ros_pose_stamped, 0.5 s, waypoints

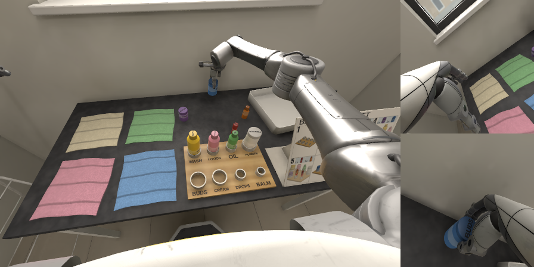R 873 -190 133, 1 0 -100, 98 -17 1, 48, tips 13 16 134, 26 81 135, 7 81 135, -11 46 60. L 498 456 427, 0 0 -100, -100 0 0, 104, tips 9 10 133, 25 -112 135, 7 -113 135, -11 -113 131. Base. Head -8 52. Camera 131 -8 630, 61 -9 -79, -14 -99 0
right_pose: {position: {x: 0.8726, y: -0.1900, z: 0.1330}, orientation: {x: 0.766, y: 0.643, z: 0.002, w: 0.004}}
right_gripper: {position: 0.0484}
right_thumb: {thumb_x: 0.0130, thumb_y: 0.0164, thumb_z: 0.1339}
right_index: {index_x: 0.0264, index_y: 0.0812, index_z: 0.1353}
right_middle: {middle_x: 0.0071, middle_y: 0.0809, middle_z: 0.1350}
right_ring: {ring_x: -0.0107, ring_y: 0.0462, ring_z: 0.0601}
left_pose: {position: {x: 0.4980, y: 0.4558, z: 0.4267}, orientation: {x: 0.707, y: -0.707, z: 0.000, w: 0.002}}
left_gripper: {position: 0.1037}
left_thumb: {thumb_x: 0.0088, thumb_y: 0.0099, thumb_z: 0.1331}
left_index: {index_x: 0.0249, index_y: -0.1125, index_z: 0.1348}
left_middle: {middle_x: 0.0065, middle_y: -0.1126, middle_z: 0.1353}
left_ring: {ring_x: -0.0113, ring_y: -0.1133, ring_z: 0.1313}
base: {forward: 0.0000, left: 0.0000, turn_left: 0.000}
head: {pan: -0.138, tilt: 0.908}

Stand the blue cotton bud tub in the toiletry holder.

right_pose: {position: {x: 0.7143, y: -0.1308, z: 0.2178}, orientation: {x: 0.745, y: 0.667, z: -0.001, w: -0.002}}
right_gripper: {position: 0.0334}
right_thumb: {thumb_x: 0.0150, thumb_y: 0.0394, thumb_z: 0.1300}
right_index: {index_x: 0.0250, index_y: 0.0697, index_z: 0.1333}
right_middle: {middle_x: 0.0067, middle_y: 0.0694, middle_z: 0.1320}
right_ring: {ring_x: -0.0106, ring_y: 0.0454, ring_z: 0.0607}
left_pose: {position: {x: 0.4977, y: 0.4556, z: 0.4270}, orientation: {x: 0.707, y: -0.707, z: 0.000, w: 0.001}}
